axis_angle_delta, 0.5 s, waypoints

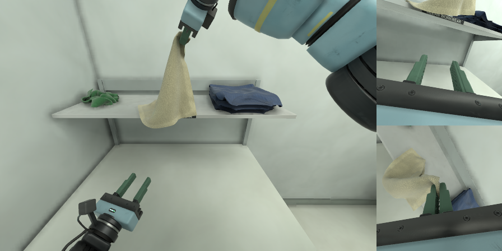R 630 12 1498, 77 34 -54, 63 -31 71, 4. L 459 155 1095, 94 -30 13, -30 -95 -1, 46. Base. Head 0 26. Camera 146 0 1441, 90 0 -44, 0 -100 0

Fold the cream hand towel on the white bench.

right position: -0.2 -0.5 2.3; rotation: -0.14 0.06 0.99 2.2; gripper: 0.6
left position: 0.0 0.0 0.0; gripper: 4.6
base: 0.0 0.0 0.0
